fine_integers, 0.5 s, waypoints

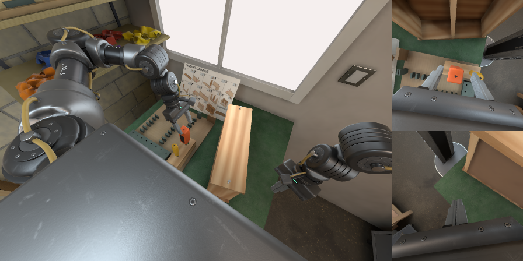R 354 -149 243, -22 12 -97, 47 88 0, 0. L 379 283 280, 1 -34 -94, -100 -1 0, 66. Base. Head 34 55. Camera 110 40 762, 47 32 -82, 56 -83 0
35426,-14904,24347,-7044,-28068,-920,0,37884,28294,27986,20479,-20189,3611,6624,0,0,0,5911,9664

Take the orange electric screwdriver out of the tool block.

35435,-14892,24347,-7044,-28068,-920,500,37890,28621,18808,20500,-20087,3699,6624,6,1,0,5904,9664
